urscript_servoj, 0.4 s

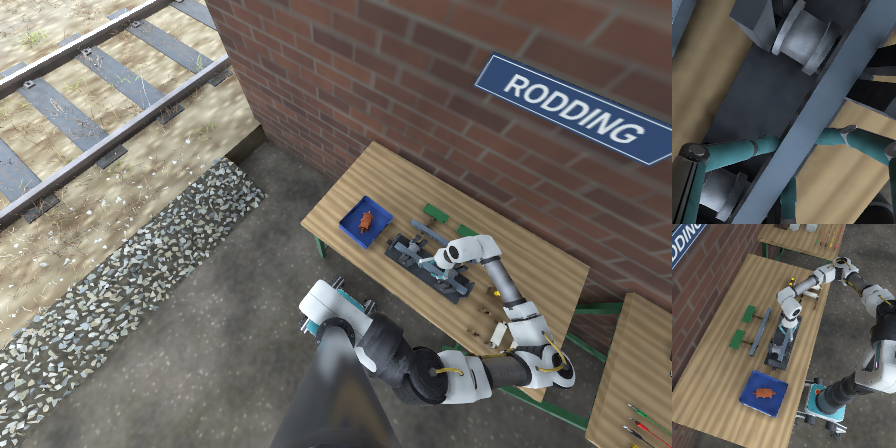R joints 66 54 -79 108 -106 86 53, 436 -197 87, -1 0 -100, -100 -1 1, 41, tips 0 -11 202, 27 22 200, -27 21 200. Torso joints 471. Base. Camera 23 24 1120, 28 23 -93, 61 -79 -1
servoj([1.1511, 0.9482, -1.3786, 1.8926, -1.8510, 1.5081, 0.9232])
rq_move(196)
set_thumb([0.000, -0.011, 0.202])
set_index([0.027, 0.022, 0.200])
set_middle([-0.027, 0.021, 0.200])
set_torso([0.471])
set_base([0.000, 0.000, 0.0000])

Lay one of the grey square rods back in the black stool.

servoj([1.1509, 0.9475, -1.3785, 1.8891, -1.8506, 1.5083, 0.9205])
rq_move(188)
set_thumb([0.000, -0.015, 0.202])
set_index([0.030, 0.023, 0.200])
set_middle([-0.030, 0.023, 0.201])
set_base([0.000, 0.000, -0.0001])
